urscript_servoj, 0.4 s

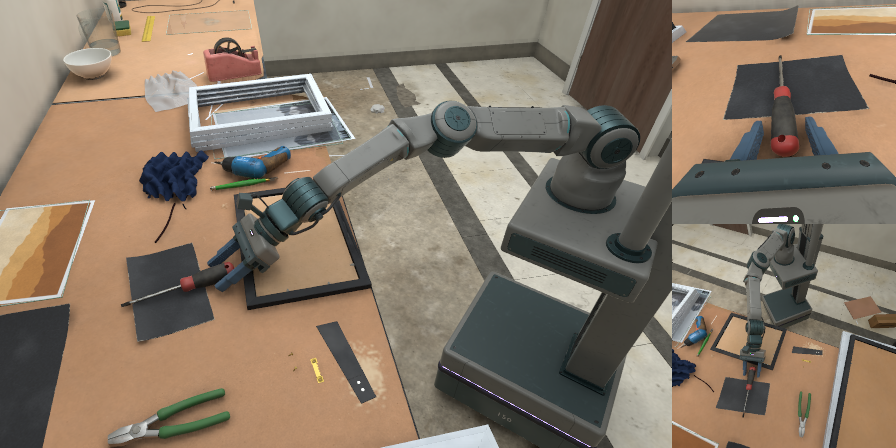R joints -38 79 58 40 96 -25 31, 574 737 17, 43 71 -55, 85 -52 -1, 56. Torso joints 435. Camera 25 1135 703, 43 -62 -66, -82 -57 0
servoj([-0.6634, 1.3861, 1.0200, 0.6918, 1.6716, -0.4429, 0.5448])
rq_move(125)
set_torso([0.435])

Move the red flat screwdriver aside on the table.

servoj([-0.6627, 1.3852, 1.0159, 0.6940, 1.6665, -0.4381, 0.5507])
rq_move(218)
